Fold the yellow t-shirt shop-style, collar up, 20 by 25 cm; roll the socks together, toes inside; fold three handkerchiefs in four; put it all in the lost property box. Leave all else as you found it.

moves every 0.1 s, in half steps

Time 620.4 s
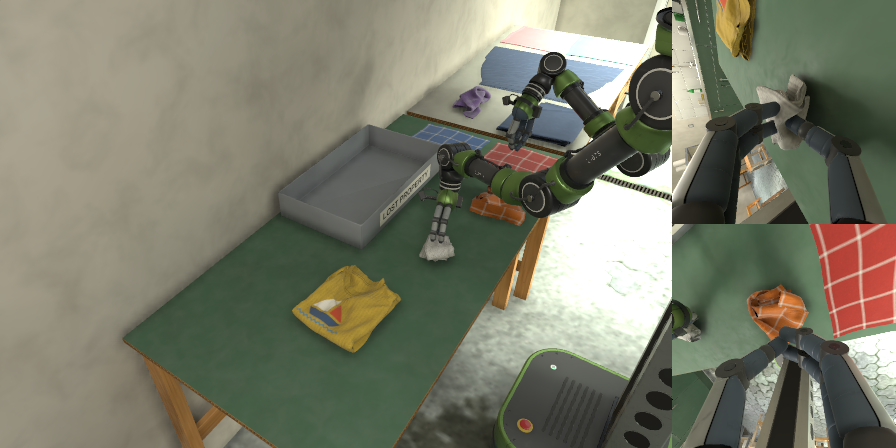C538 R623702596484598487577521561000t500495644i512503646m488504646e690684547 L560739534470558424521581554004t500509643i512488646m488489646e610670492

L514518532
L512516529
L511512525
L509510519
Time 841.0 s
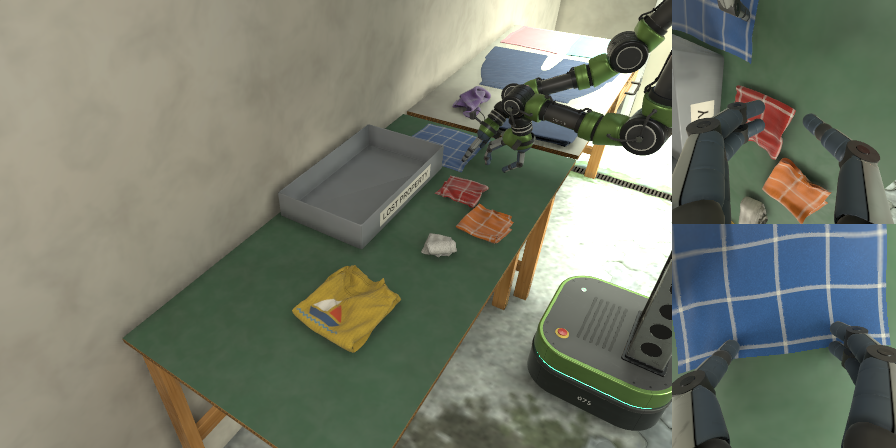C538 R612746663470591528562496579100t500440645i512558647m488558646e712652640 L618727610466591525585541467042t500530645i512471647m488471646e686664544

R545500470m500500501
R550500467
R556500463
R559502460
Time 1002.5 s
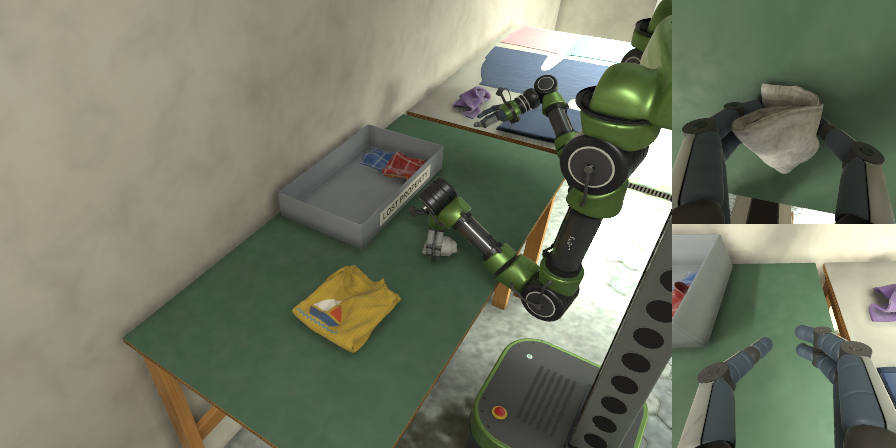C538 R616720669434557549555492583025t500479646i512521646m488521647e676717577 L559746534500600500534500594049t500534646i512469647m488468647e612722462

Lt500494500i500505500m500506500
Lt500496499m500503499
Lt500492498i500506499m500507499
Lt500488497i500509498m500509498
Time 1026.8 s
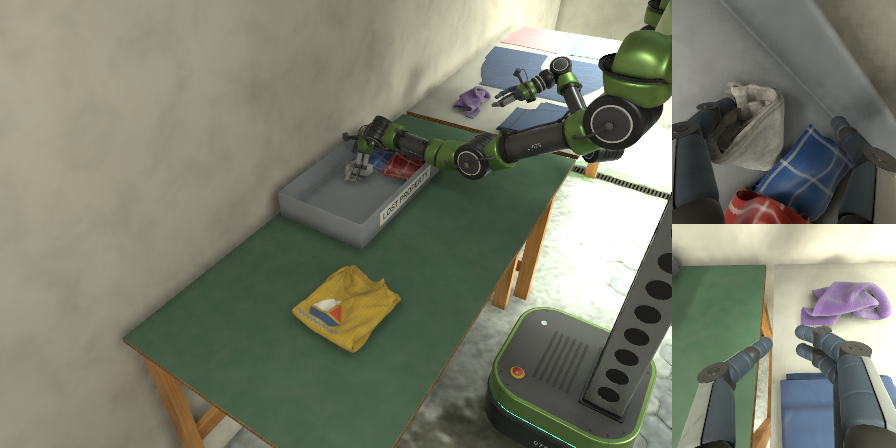C538 R641720707434557549555492583025t500479646i512521646m488521647e700717614 L504740640466591524499474596111t500562645i512439646m488429644e585682550

L502506488m500493498
L502504488m500497500
L502504488m500500501
L502504488m500503502
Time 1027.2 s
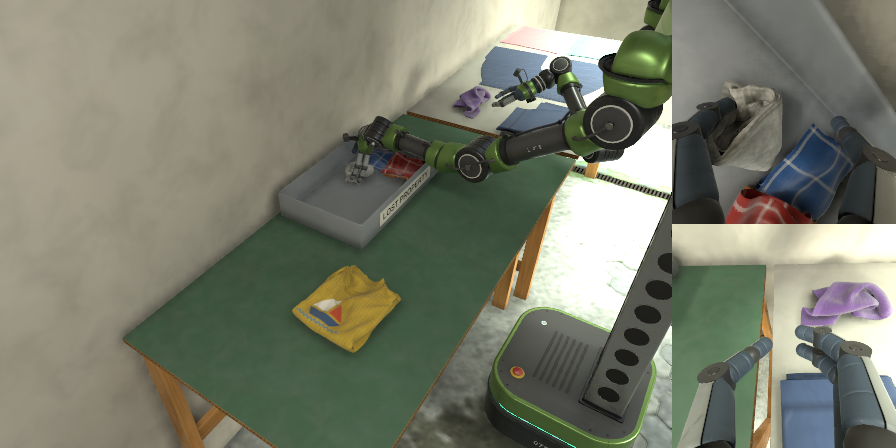C538 R641720707434557549555492583025t500479646i512521646m488521647e700717614 L504740639466591524499474596111t500562645i512439646m488429644e585684549

L500504488m500504502
L500502488m500505502
L500502488m500505502
L501502490m500506501
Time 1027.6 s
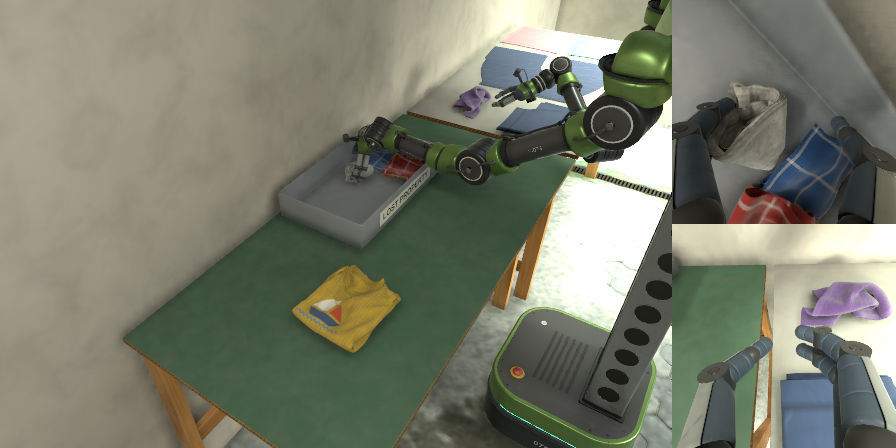C538 R641720707434557549555492583025t500479646i512521646m488521647e700717614 L504740638466591524499474596109t500562645i512439646m488433646e586685548

L501502490m500506501
L501500490m500506501
hold
L501498492m500504501
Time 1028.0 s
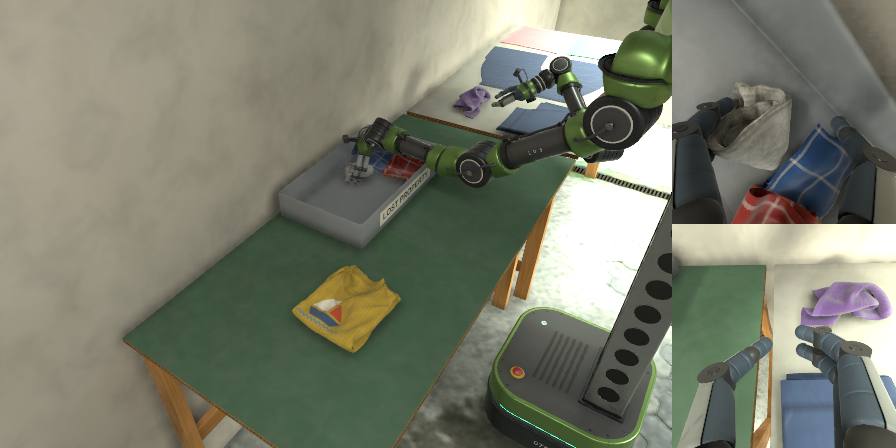C538 R641720707434557549555492583025t500479646i512521646m488521647e700717614 L504740637466591525499473596106t500562645i512439646m488439646e586687547

L501498492m500503501
L503498490
L501496490
L501496490
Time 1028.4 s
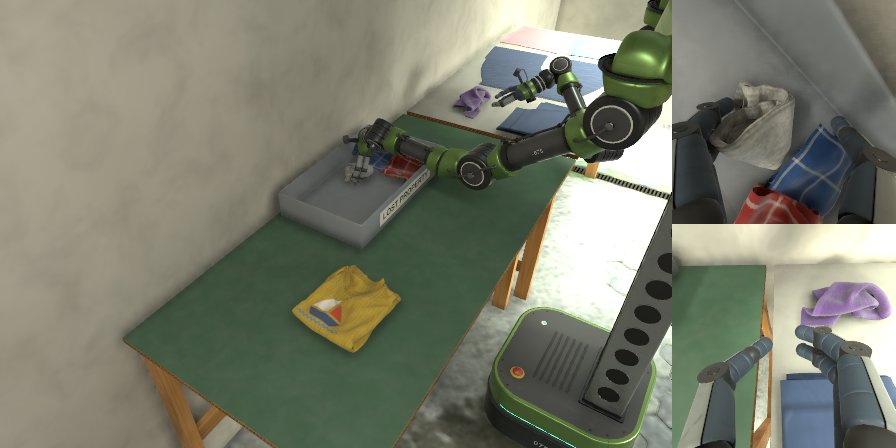C538 R641720707434557549555492583025t500479646i512521646m488521647e700717614 L504740636466591525499473596105t500562645i512439646m488441647e587688546

L501496492
L501496492m500499500
L501496492m500498500
hold
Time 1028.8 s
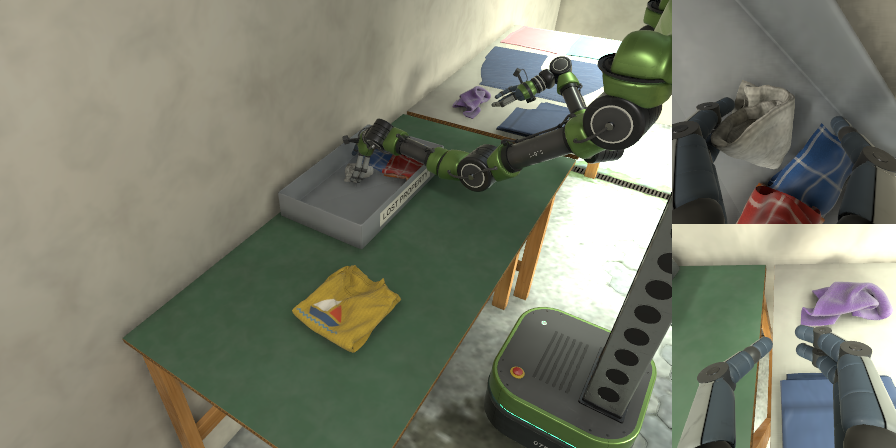C538 R641720707434557549555492583025t500479646i512521646m488521647e700717614 L504739635466591525499473596105t500562645i512439646m488441647e587689545

Lm500498499
L501498496
hold
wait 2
L503498475
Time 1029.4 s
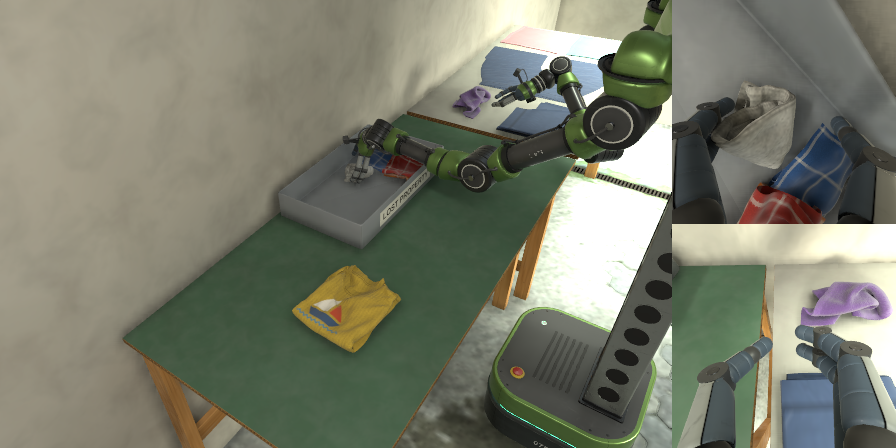C538 R641720707434557549555492583025t500479646i512521646m488521647e700717614 L504739634466591525499473596106t500562645i512439646m488439646e587689545

L502498455
L503498443
L501494447
L501486462498502498500
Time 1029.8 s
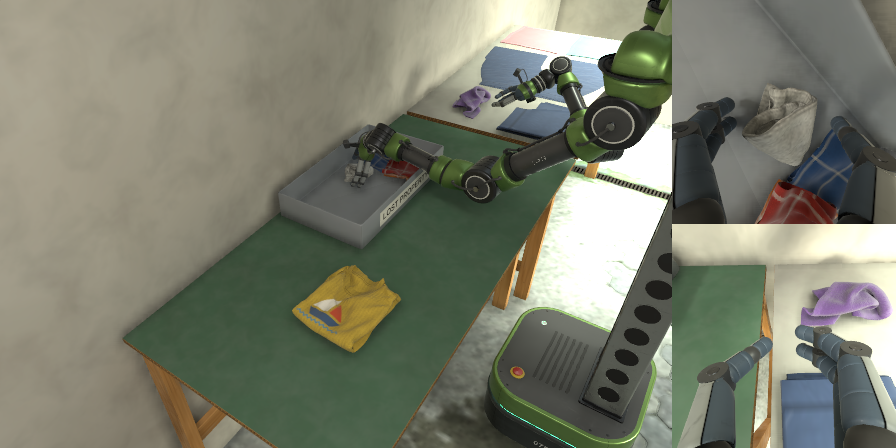C538 R641720707434557549555492583025t500479646i512521646m488521647e700717614 L504739627466591525499473596106t500562645i512439646m488439646e589694540

L500476472496504497500
L499462480493506495500
L500450486493506495500
L503444490495504495500
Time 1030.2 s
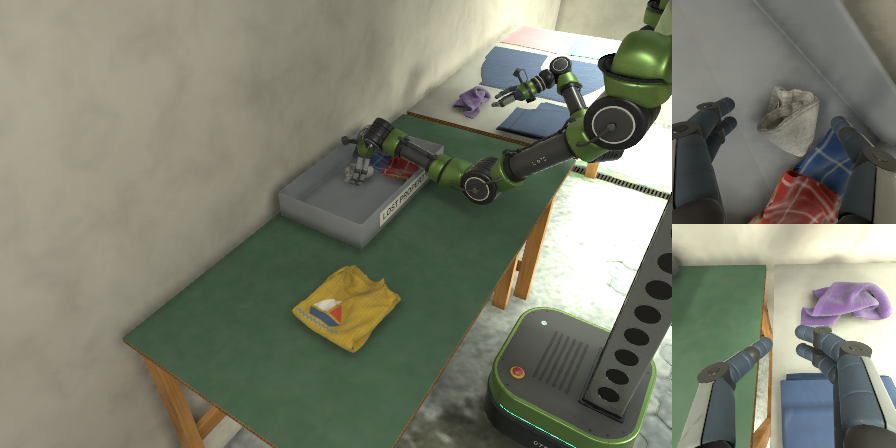C538 R641720707434557549555492583025t500479646i512521646m488521647e700717614 L504733624469592523501476597106t500562645i512439646m488439646e588694538

L505442493
L508444497
L508444499
L508442503
